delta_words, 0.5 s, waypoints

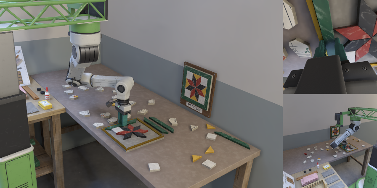R -68 864 1576, -1 100 0, 60 0 -80, 26. Base. Camera 897, 2 40 92, 100 -5 0

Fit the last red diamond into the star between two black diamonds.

R up 11 away 2 tipaway 0 open 15
